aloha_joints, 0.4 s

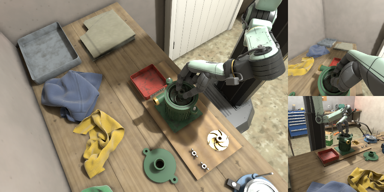R joints -40 -2 118 -53 -106 116, 502 107 178, 56 1 -83, 8 -100 4, 6, tips 19 38 148, 21 73 150, 8 54 75, -14 52 67. Torso joints 771. Camera 740 350 756, -16 -45 -88, -87 48 -8
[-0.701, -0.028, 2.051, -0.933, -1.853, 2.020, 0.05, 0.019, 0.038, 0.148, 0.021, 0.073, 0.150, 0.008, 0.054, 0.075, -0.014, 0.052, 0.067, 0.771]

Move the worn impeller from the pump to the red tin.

[-0.708, -0.008, 2.045, -0.951, -1.900, 2.036, 0.00, 0.026, 0.072, 0.135, 0.028, 0.038, 0.133, 0.008, 0.054, 0.075, -0.014, 0.052, 0.068, 0.771]
